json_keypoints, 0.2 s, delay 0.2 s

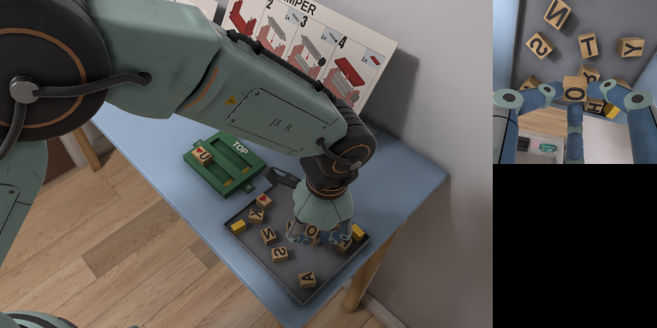R 458 -156 72, 2 0 -100, 98 -19 2, 23, tips 0 -22 146, 18 12 146, -13 8 144. Base. Camera 158 -330 687, 40 47 -79, 74 -67 -3
{"arm": {"points": [455.0, -156.9, 192.0, 436.5, -152.5, 71.6, 478.6, -160.5, 72.5], "thumb": [0.0, -21.7, 146.2], "index": [18.4, 11.6, 146.3], "middle": [-12.9, 7.6, 144.3]}, "base": [0.0, 0.0, 0.000]}

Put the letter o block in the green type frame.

{"arm": {"points": [443.8, -60.0, 193.3, 438.1, -53.5, 72.8, 464.6, -62.0, 74.4], "thumb": [0.0, -17.8, 145.0], "index": [14.9, 6.3, 144.3], "middle": [-12.7, 7.6, 144.4]}, "base": [-0.1, 0.1, 0.000]}
